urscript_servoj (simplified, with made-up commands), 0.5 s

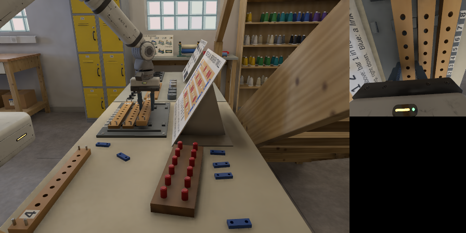R joints -42 46 90 0 44 132, 504 404 47, 0 1 -100, -100 0 0, 36. Torso joints 536. Camera 636 -512 348, -2 94 -35, 100 2 -1
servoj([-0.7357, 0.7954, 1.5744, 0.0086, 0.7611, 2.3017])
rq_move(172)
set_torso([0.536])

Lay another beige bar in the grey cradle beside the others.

servoj([-0.7360, 0.8056, 1.5771, 0.0084, 0.7486, 2.3005])
rq_move(255)
